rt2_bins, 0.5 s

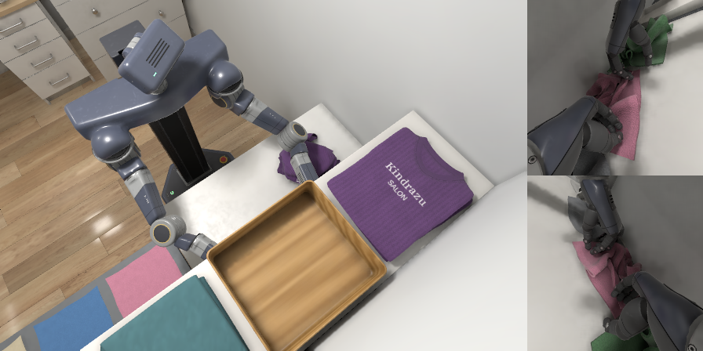R 708 2 31, 0 0 -100, 65 76 0, 40, tips 15 19 124, 21 74 126, 4 74 125, -12 75 121, -27 77 109. L 691 158 22, 3 -3 -100, -81 58 -4, 2, tips 15 -39 124, 21 -56 126, 4 -56 126, -13 -57 122, -28 -58 109. Base. Camera 738 -99 1286, -30 22 -93, 59 81 0

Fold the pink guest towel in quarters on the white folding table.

0 126 125 135 128 128 128 119 128 125 128 128 131 128 128 131 128 128 131 128 128 132 128 128 128 134 128 128 128 186 128 132 128 128 124 128 128 124 128 128 124 128 129 123 128 128 128 128
